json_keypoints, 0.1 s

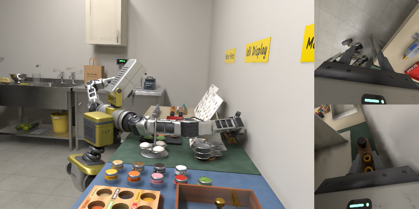R 554 -487 36, 70 51 -50, 59 -81 0, 32. L 351 297 110, 0 0 -100, 83 -56 0, 66. Base. Camera -730 -1200 441, 67 72 -17, 74 -68 4
{"right": {"points": [469.8, -549.0, 96.1, 538.3, -466.4, 36.4, 569.2, -508.4, 36.6]}, "left": {"points": [351.5, 297.5, 229.8, 387.1, 273.5, 109.8, 315.7, 321.3, 109.8]}, "base": [0.0, 0.0, 0.000]}

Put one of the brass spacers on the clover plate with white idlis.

{"right": {"points": [470.3, -549.3, 93.1, 538.9, -466.8, 33.3, 569.8, -508.8, 33.5]}}
